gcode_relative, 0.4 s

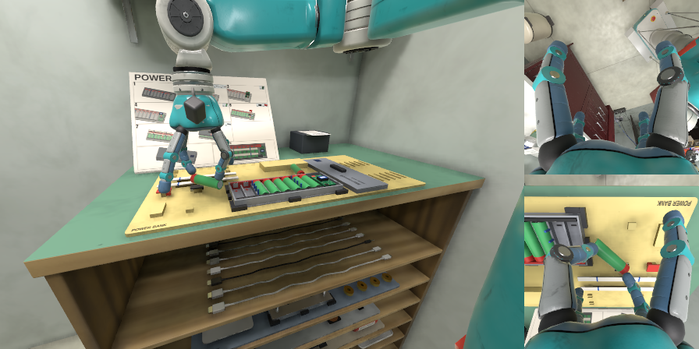R 450 -188 62, 0 -1 -100, 93 36 0, 50, tips 0 -32 123, 79 0 120, 0 31 123, -76 0 121. L 387 290 431, 0 0 -100, 0 -100 0, 126, tips 0 73 123, 73 0 123, 0 -73 123, -73 0 123. Base. Head -41 21. Camera 148 -61 173, 70 -62 -35, -66 -75 0

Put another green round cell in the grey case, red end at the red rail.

T1 G91 G1 X-31.3 Y-49.1 Z0.2 A0.3 B-0.4 C-32.7 S35.3
T1 M100 (index) -3.1 0.0 1.0
